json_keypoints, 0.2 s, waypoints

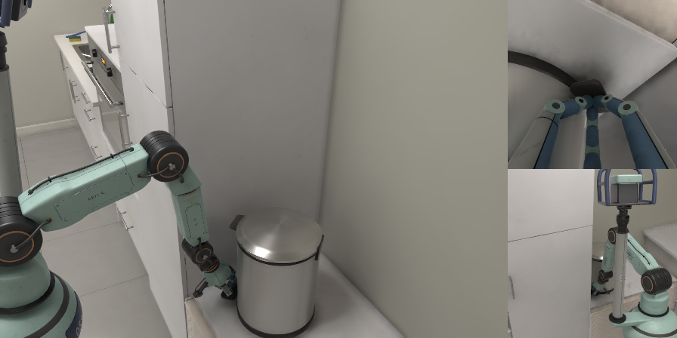R 484 221 53, 39 21 -90, -18 97 15, 1, tips 0 -8 145, 6 6 145, -9 5 147. Camera 347 -890 1154, 16 85 -50, 98 -18 1
{"arm": {"points": [437.7, 196.4, 160.4, 486.1, 211.0, 51.1, 482.3, 231.7, 54.2], "thumb": [0.0, -7.6, 144.7], "index": [5.9, 5.6, 145.3], "middle": [-8.8, 5.1, 146.8]}}

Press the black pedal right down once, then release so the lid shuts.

{"arm": {"points": [437.7, 197.7, 140.8, 485.5, 210.2, 30.8, 481.1, 234.7, 34.5], "thumb": [0.0, -10.6, 146.2], "index": [9.8, 5.1, 146.8], "middle": [-8.7, 5.1, 146.8]}}
